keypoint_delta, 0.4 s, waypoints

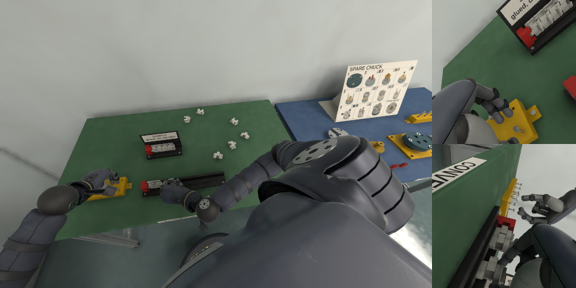R -177 600 251, -28 47 84, -96 -6 -28, 12, tips 15 26 124, 16 61 126, 7 44 66, -10 42 58, -22 40 53. L -393 585 227, -5 100 1, 16 2 -99, 26, tips 15 -26 125, 24 -68 126, 6 -67 125, -10 -40 66, -21 -39 59. Base. Head -39 54. Camera 650, 0 81 59, 100 0 0

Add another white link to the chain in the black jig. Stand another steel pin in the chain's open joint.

R501500499504501500495501498t500498500i500502500m500500500r500500500l500500500 L501518500497500515502500486t500492500i500510500m500508500r500500500l500500500 E501500
